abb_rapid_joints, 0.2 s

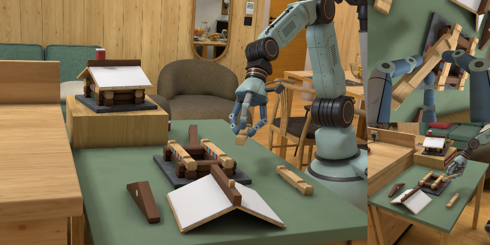R joints -40 1 106 14 29 21, 415 382 104, 27 54 -80, 95 -1 32, 32, tips 0 -20 146, 28 16 147, -17 11 147. Torso joints 14. Base. Camera 736 1568 426, -12 -96 -25, -99 11 6
MoveAbsJ [-40.1,0.6,106.5,13.9,29.3,21.3], vmax, fine, tool0;
g_MoveTo 32.4;
Set_thumb [0.0,-19.8,146.3];
Set_index [28.1,15.7,146.6];
Set_middle [-17.2,11.3,147.3];
Set_torso [14.0];
Set_base [0.0,0.0,0.0];

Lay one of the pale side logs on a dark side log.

MoveAbsJ [-43.3,3.0,103.3,-0.1,27.5,42.3], vmax, fine, tool0;
g_MoveTo 17.8;
Set_thumb [0.0,-14.3,144.0];
Set_index [28.2,15.7,146.6];
Set_middle [-11.4,4.0,143.9];
Set_base [0.0,-0.1,0.0];
